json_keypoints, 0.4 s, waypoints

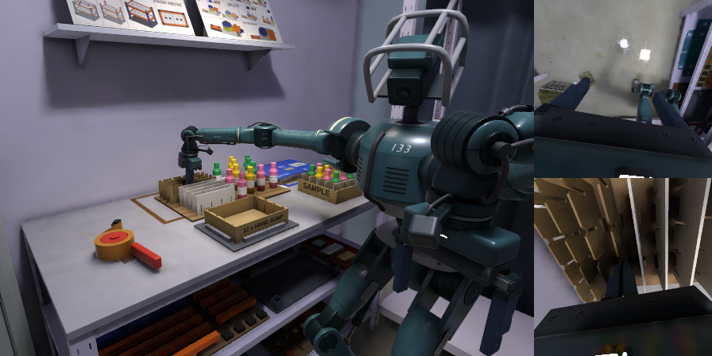R 461 -706 88, 4 -15 -99, -25 95 -16, 4. L 426 406 239, 0 0 -100, 0 -100 0, 110. Base. Camera 774 610 512, -44 -85 -29, -89 46 0
{"right": {"points": [456.3, -687.3, 206.1, 464.3, -716.9, 89.5, 458.3, -694.2, 85.8]}, "left": {"points": [426.1, 406.0, 359.2, 426.2, 341.0, 239.2, 426.0, 471.0, 239.2]}, "base": [0.0, 0.0, 0.000]}

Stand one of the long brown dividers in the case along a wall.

{"right": {"points": [450.6, -668.4, 206.1, 460.2, -699.1, 89.7, 452.6, -674.2, 85.5]}, "left": {"points": [426.0, 405.9, 359.3, 426.1, 340.9, 239.3, 426.0, 470.9, 239.3]}, "base": [0.1, 0.0, 0.001]}
